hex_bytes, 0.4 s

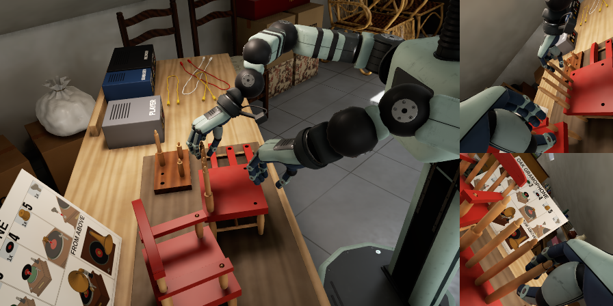R -92 508 695, -22 97 -13, -88 -26 -41, 17, tips 13 25 104, 20 55 106, 6 54 105, -9 34 55. L 54 429 496, -17 98 12, 81 21 -54, 20, tips 13 -23 105, 18 -56 106, 4 -56 105, -10 -56 102. Base. Camera 714, -3 59 80, 100 6 0

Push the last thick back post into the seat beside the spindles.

5CD8AE73A7C27DA8949267FE7767FF80187A80080087A8008008008007FB804801800800800BF6800800800800800800800800800800800800800800800
